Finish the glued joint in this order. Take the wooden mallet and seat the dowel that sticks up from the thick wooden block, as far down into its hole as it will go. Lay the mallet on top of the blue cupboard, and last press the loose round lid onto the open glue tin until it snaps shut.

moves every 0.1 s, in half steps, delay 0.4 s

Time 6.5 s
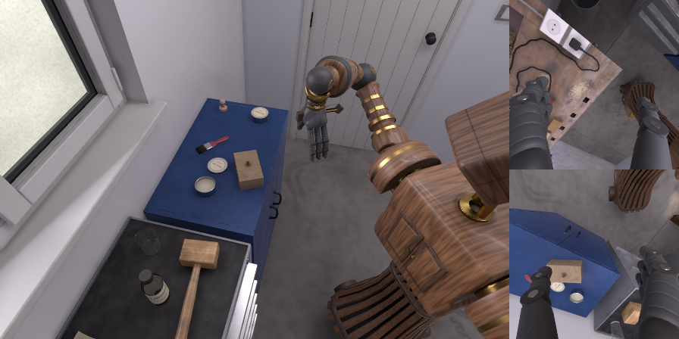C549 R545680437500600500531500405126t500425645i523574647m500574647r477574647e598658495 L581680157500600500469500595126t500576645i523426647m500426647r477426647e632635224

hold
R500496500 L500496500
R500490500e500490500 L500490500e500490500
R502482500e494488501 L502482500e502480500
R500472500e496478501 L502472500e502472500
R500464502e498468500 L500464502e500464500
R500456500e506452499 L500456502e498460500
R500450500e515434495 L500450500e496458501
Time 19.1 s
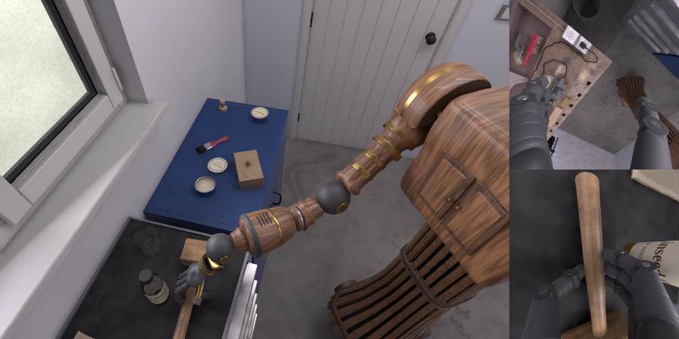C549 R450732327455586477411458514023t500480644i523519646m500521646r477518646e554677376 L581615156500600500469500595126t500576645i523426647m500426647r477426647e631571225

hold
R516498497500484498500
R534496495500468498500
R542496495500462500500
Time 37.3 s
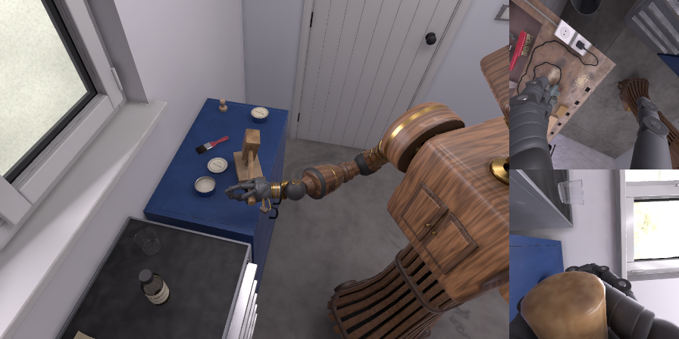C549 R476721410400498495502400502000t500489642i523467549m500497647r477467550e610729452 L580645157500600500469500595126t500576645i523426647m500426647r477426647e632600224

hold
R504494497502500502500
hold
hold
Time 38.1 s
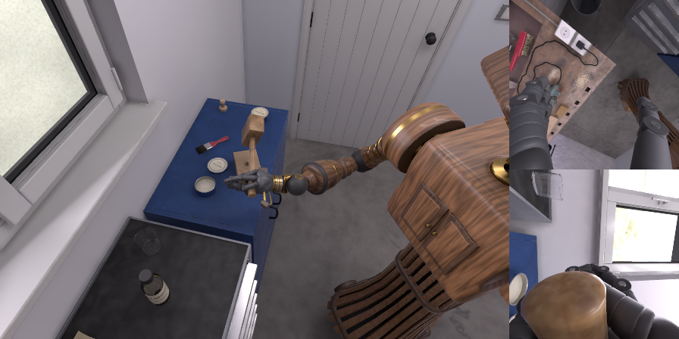C549 R478699409402483496517403483000t500489642i523467549m500497647r477467549e607727455 L581645156500600500469500595126t500576645i523426647m500426647r477426647e632600224

R501632504461494459500
R507696505440488455500
R505538505492498489500
R499380506541510520500
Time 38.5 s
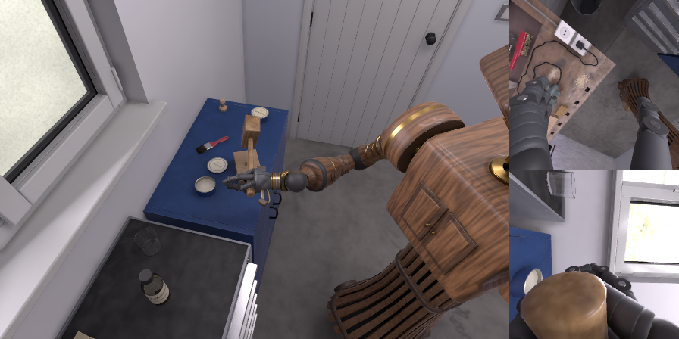C549 R476703411400499498501401488000t500489642i523467549m500497647r477467549e605726456 L580645157500600500469500595126t500576645i523426647m500426647r477426647e632600224

R496482503499502506500
R504634501452492473500
R504530499489498494500
R498376502537510523500
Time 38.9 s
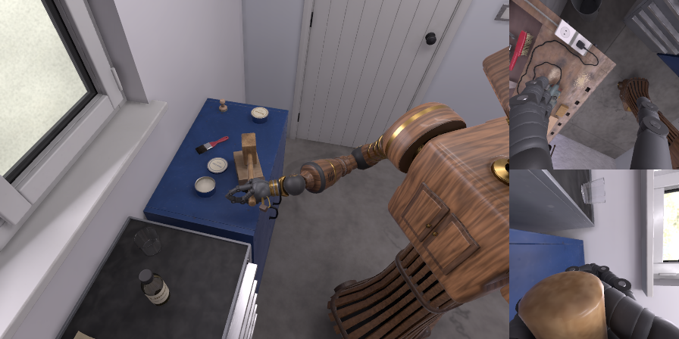C549 R476718411401514495486401500000t500489642i523466549m500497647r477467549e607725457 L581645156500600500469500595126t500576645i523426647m500426647r477426647e632600224

R495482503496502509500
R503636504450492474500
R504532501487498495500
R500374500538508525500
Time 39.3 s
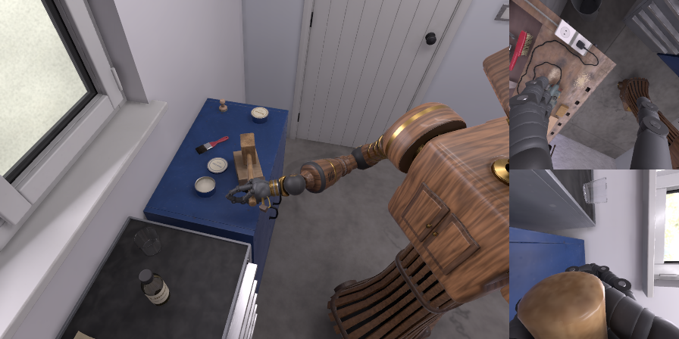C549 R477718411401514495486401498000t500489642i523466549m500497647r477467549e607725457 L581646156500600500469500595126t500576645i523426647m500426647r477426647e632600224

R496480501498500509500
R504634501450492474500
R502532502487498495500
R498374502538510525500
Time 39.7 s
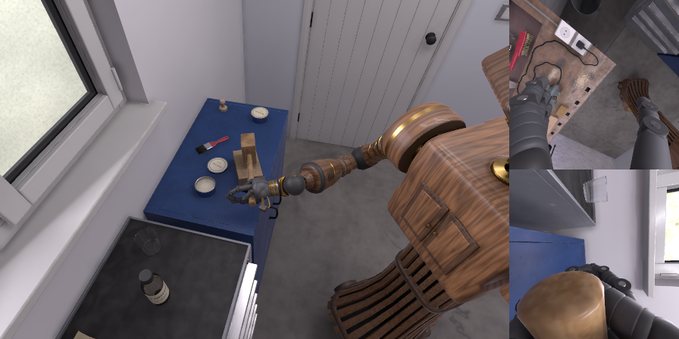C549 R477719411401514495486401499000t500489642i523466549m500497647r477467549e607725457 L581645156500600500469500595126t500576645i523426647m500426647r477426647e632600224

R496480501497502507500
R504634501452492473500
R504530501489498496500
R500376500538508525500
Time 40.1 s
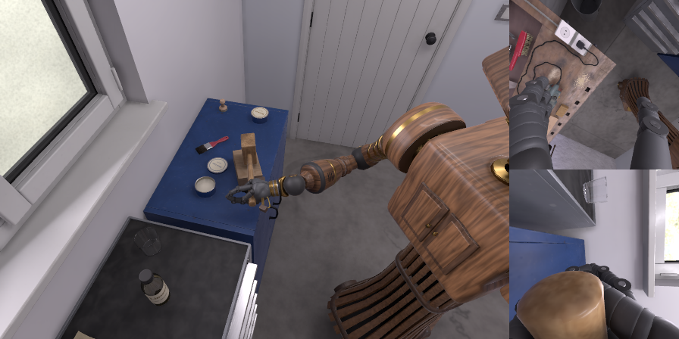C549 R476719411401514495486401499000t500489642i523466549m500497647r477467550e608725457 L581645156500600500469500595126t500576645i523426647m500426647r477426647e632600224

R496480501495500507500
R503634504449492472500
R502532502489498494500
R500376500538508525500
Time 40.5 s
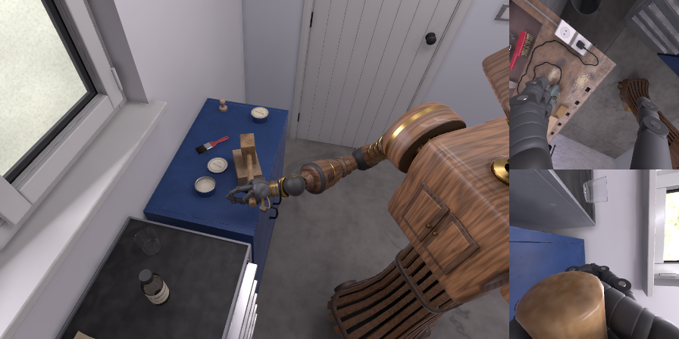C549 R477719411401514495487401498000t500489642i523466549m500497647r477467549e608726456 L581645156500600500469500595126t500576645i523426647m500426647r477426647e632600224

R496480501495500507500
R504632501450492474500
R502532502489500494500
R498378500537510523500
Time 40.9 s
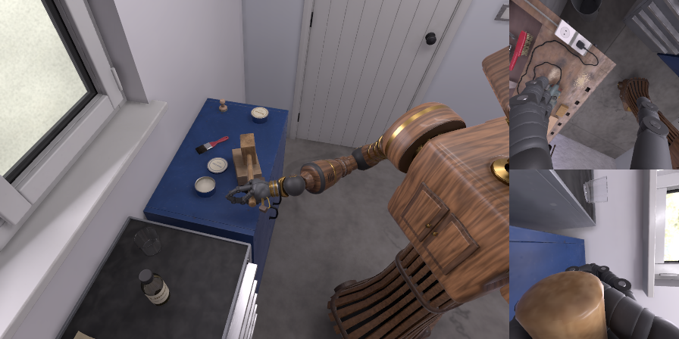C549 R476720411401514495487401498000t500489642i523466549m500497647r477467549e608726457 L581645156500600500469500595126t500576645i523426647m500426647r477426647e632600224

R498482500497500505500
R506634501452492473500
R502532502489498496500
R498378500539510522500
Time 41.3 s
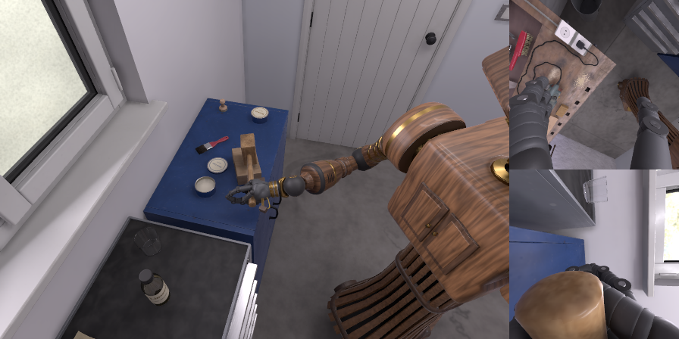C549 R476720411401513495487401499000t500489642i523466548m500497647r477467549e608726456 L581645156500600500469500595126t500576645i523426647m500426647r477426647e632600224

R500482500499502504500
R508634498451492471500
R504534499491498494500
R496380501537508523500
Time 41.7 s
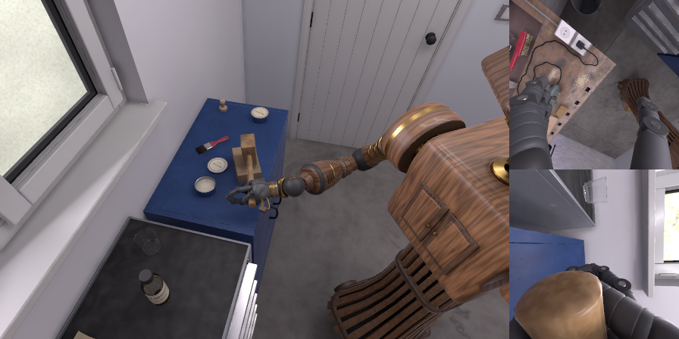C549 R476720411401513495487401499000t500489642i523466548m500497647r477467549e608726456 L581645156500600500469500595126t500576645i523426647m500426647r477426647e632600224

R496484501497500505500
R506636501452492473500
R504534501489500494500
R498376500537510523500
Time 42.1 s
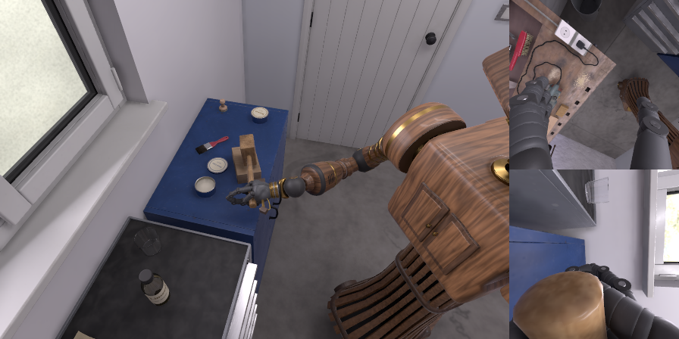C549 R477721410401513495487401497000t500489642i523466548m500497647r477467549e608727455 L581645156500600500469500595126t500576645i523426647m500426647r477426647e632600224

R498480500497500505500
R506634501452490473500
R502534502489498494500
R496376503537510523500
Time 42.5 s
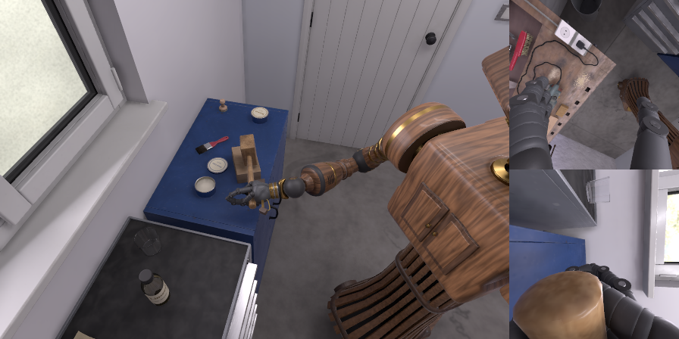C549 R477726410402517494483401500000t500489642i523466548m500497647r477467549e609727455 L581645156500600500469500595126t500576645i523426647m500426647r477426647e632600224

R498482500497500505500
R508636498452492473500
R504532499489500494500
R495356503545512528500
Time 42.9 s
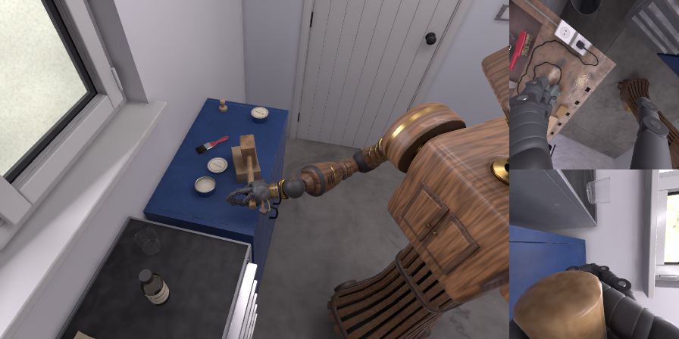C549 R476722410401513495487401497000t500489642i523466548m500497647r477467549e609727454 L581645156500600500469500595126t500576645i523426647m500426647r477426647e632600224

R491360504539508531500
R498442500
hold
R502496500500502500500
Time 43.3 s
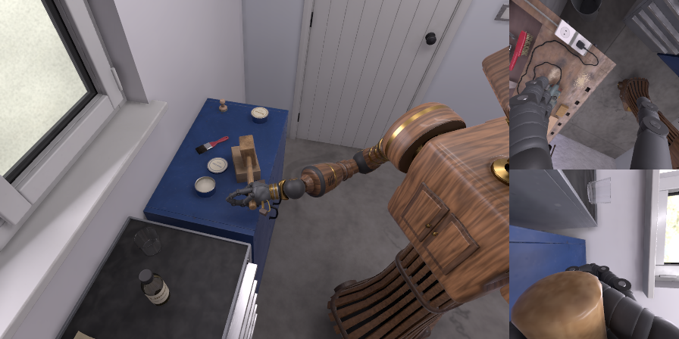C549 R476721410401513496487401495000t500489642i523466548m500497647r477467549e609728454 L581645156500600500469500595126t500576645i523426647m500426647r477426647e632600224

R502498500
hold
R499498504
R489492525504506501500
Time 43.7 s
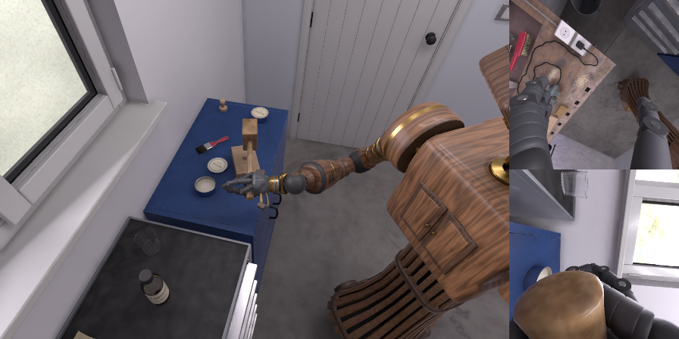C549 R475708410400503499497401485000t500489642i523466548m500497647r477467549e605727454 L580645157500600500469500595126t500576645i523426647m500426647r477426647e632600224

R477486548501510506500
R473484557499512506500
R476508550492512502500
R490620512459498480500
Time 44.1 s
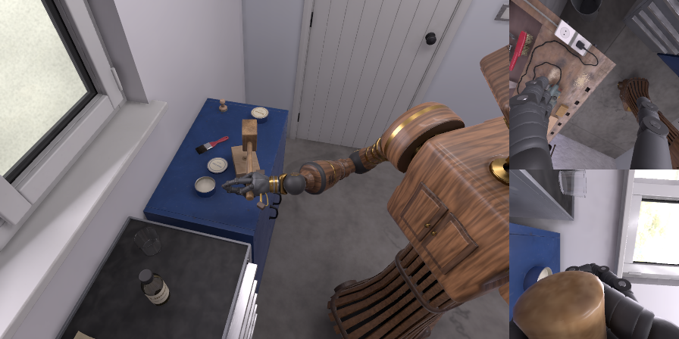C549 R475708411400502501498401486000t500489642i523466548m500497647r477467549e605727453 L580645157500600500469500595126t500576645i523426647m500426647r477426647e632600224

R505700476438486466500
R505540493493498493500
R499374523539514519500
R497482505495504505500i500544472
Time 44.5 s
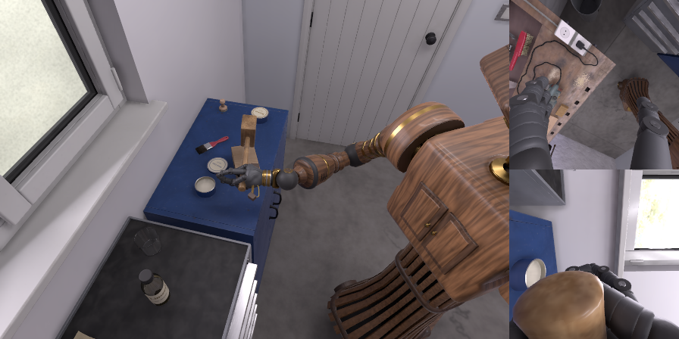C549 R469707422400498508501400492000t500489642i523466548m500497647r477467549e601723459 L580645157500600500469500595126t500576645i523426647m500426647r477426647e632600224

R505644476448490478500
R505532493487500497500
R500370520533512522500
R495482503492502510500
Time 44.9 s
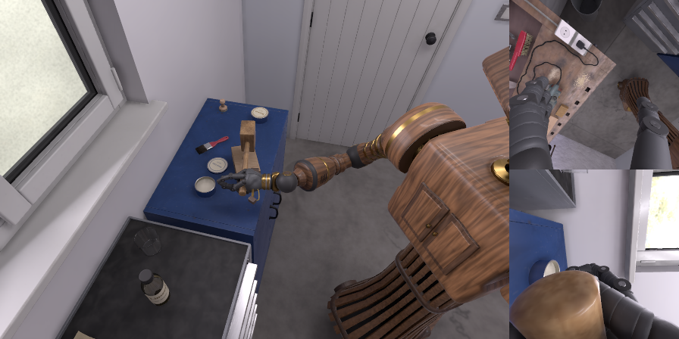C549 R469715421400503507497400497000t500489642i523466548m500497647r477467549e602724458 L581646156500600500469500595126t500576645i523426647m500426647r477426647e632600224

R503646475447490478500
R503534495485498497500
R499368523533510522500
R496480503493502507500
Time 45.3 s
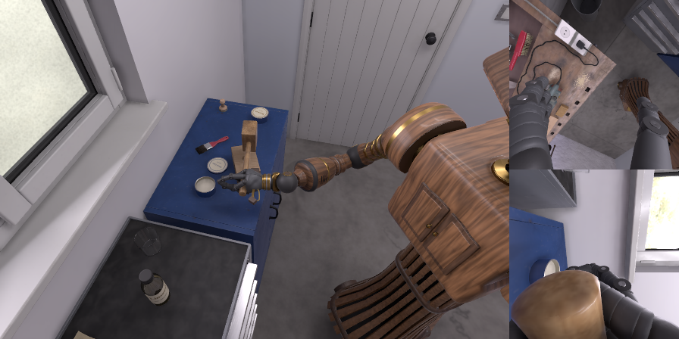C549 R469713421400502507498400495000t500489642i523466548m500497647r477467549e602725458 L581646156500600500469500595126t500576645i523426647m500426647r477426647e632600224

R507644474447490478500
R505532493485498499500
R497370523533510522500
R495480505491502508500
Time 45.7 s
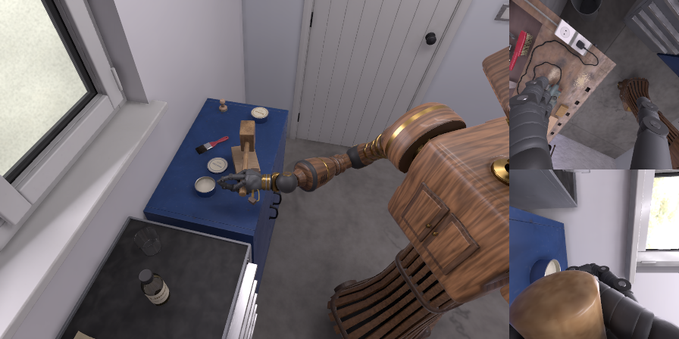C549 R469714421400502506497400495000t500489642i523466548m500497647r477467550e602725457 L581645156500600500469500595126t500576645i523426647m500426647r477426647e632600224

R507644474447490478500
R505534493487500497500
R495346527542512526500
R489346527535510530500
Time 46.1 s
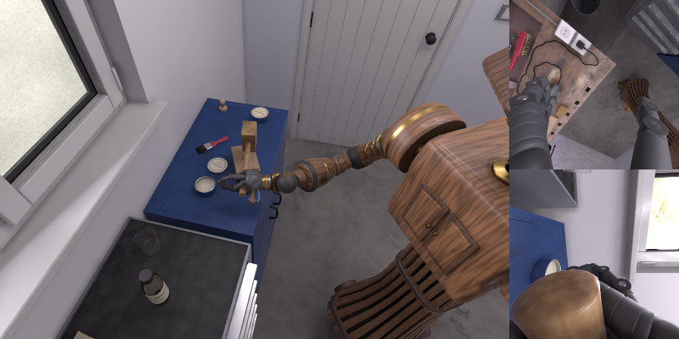C549 R469714421400502506497400495000t500489642i523466548m500497647r477467549e602725457 L581645156500600500469500595126t500576645i523426647m500426647r477426647e632600224

R496436511513506512500
hold
hold
R503494495502500500500
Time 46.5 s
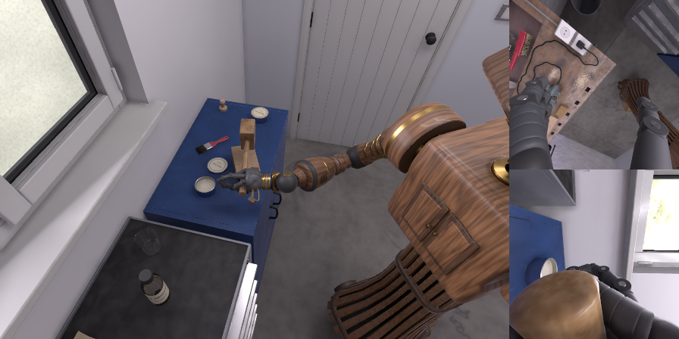C549 R469709422400499508500401488000t500489642i523465548m500497647r477467550e602724458 L581645156500600500469500595126t500576645i523426647m500426647r477426647e632600224

hold
R506566491479496488500
R516684470437486470500
R517630476455490481500
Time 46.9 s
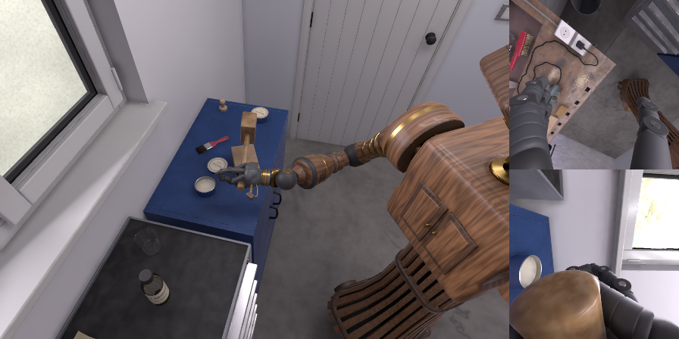C549 R469707423401496510503401489000t500489642i523465548m500497647r477467549e600723459 L581645157500600500469500595126t500576645i523426647m500426647r477426647e631600224

R503410514527508513500
R494406520520510516500
R501588485463494489500
R507618482458492482500
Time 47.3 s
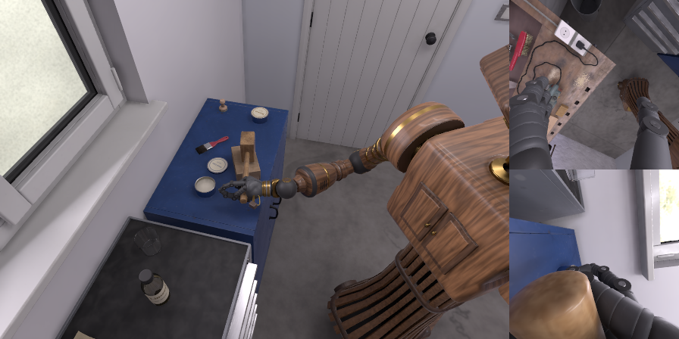C549 R470728419400508504492401511000t500489642i523465548m500497647r477468551e605727453 L581645157500600500469500595126t500576645i523426647m500426647r477426647e632600224

R499408515523508514500
R496400519518510519500
R501586485461494490500
R507616482458492484500
